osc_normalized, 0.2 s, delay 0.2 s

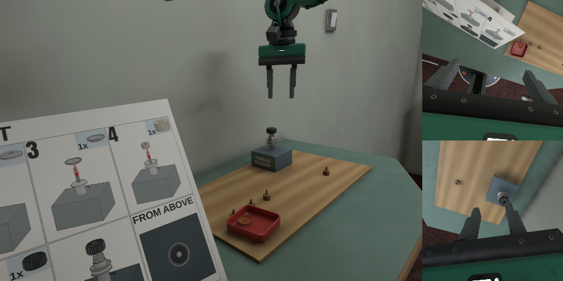R 566 -501 1024, 1 1 -100, 93 36 1, 42. L 558 -56 1216, 0 0 -100, 0 -100 0, 110. Base. Camera 268 191 1126, 59 -76 -28, -80 -60 -7

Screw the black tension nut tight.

[-0.008, 0.000, 0.000, -0.007, -0.003, 0.000, 0.23, 0.003, -0.003, -0.002, 0.000, 0.000, 0.000, -1.00, 0.000, 0.000, 0.000]
